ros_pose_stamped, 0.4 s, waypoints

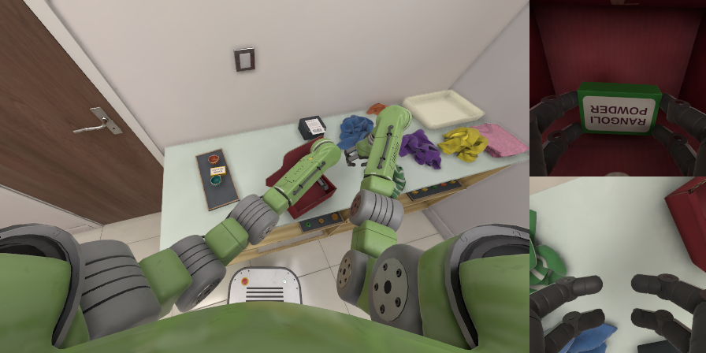R 571 -401 144, 10 0 -99, 0 100 0, 24, tips 18 -21 131, 18 20 130, -18 20 130, -18 -21 131. L 507 -171 80, 15 10 -98, -52 85 1, 74, tips 18 46 147, 18 -44 147, -18 -45 147, -18 45 147. Base. Head 0 57. Camera 104 -3 763, 54 0 -84, 0 -100 0
right_pose: {position: {x: 0.5711, y: -0.4011, z: 0.1440}, orientation: {x: -0.002, y: 0.999, z: 0.001, w: 0.050}}
right_gripper: {position: 0.0244}
right_thumb: {thumb_x: 0.0180, thumb_y: -0.0206, thumb_z: 0.1306}
right_index: {index_x: 0.0184, index_y: 0.0198, index_z: 0.1300}
right_middle: {middle_x: -0.0184, middle_y: 0.0200, middle_z: 0.1302}
right_ring: {ring_x: -0.0184, ring_y: -0.0208, ring_z: 0.1309}
left_pose: {position: {x: 0.5070, y: -0.1706, z: 0.0800}, orientation: {x: -0.268, y: 0.959, z: 0.027, w: 0.084}}
left_gripper: {position: 0.0745}
left_thumb: {thumb_x: 0.0182, thumb_y: 0.0464, thumb_z: 0.1466}
left_index: {index_x: 0.0184, index_y: -0.0441, index_z: 0.1465}
left_middle: {middle_x: -0.0184, middle_y: -0.0450, middle_z: 0.1467}
left_ring: {ring_x: -0.0184, ring_y: 0.0452, ring_z: 0.1465}
base: {forward: 0.0000, left: 0.0000, turn_left: 0.000}
head: {pan: 0.001, tilt: 1.001}

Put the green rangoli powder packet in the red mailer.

right_pose: {position: {x: 0.5707, y: -0.4004, z: 0.1448}, orientation: {x: -0.002, y: 0.999, z: 0.001, w: 0.050}}
right_gripper: {position: 0.0249}
right_thumb: {thumb_x: 0.0180, thumb_y: -0.0204, thumb_z: 0.1305}
right_index: {index_x: 0.0184, index_y: 0.0193, index_z: 0.1297}
right_middle: {middle_x: -0.0184, middle_y: 0.0194, middle_z: 0.1299}
right_ring: {ring_x: -0.0184, ring_y: -0.0205, ring_z: 0.1308}
left_pose: {position: {x: 0.5094, y: -0.1682, z: 0.0325}, orientation: {x: -0.268, y: 0.959, z: 0.024, w: 0.085}}
left_gripper: {position: 0.0601}
left_thumb: {thumb_x: 0.0182, thumb_y: 0.0381, thumb_z: 0.1463}
left_index: {index_x: 0.0184, index_y: -0.0302, index_z: 0.1454}
left_middle: {middle_x: -0.0184, middle_y: -0.0318, middle_z: 0.1458}
left_ring: {ring_x: -0.0184, ring_y: 0.0307, ring_z: 0.1454}
base: {forward: 0.0000, left: -0.0001, turn_left: 0.000}
head: {pan: 0.000, tilt: 1.001}
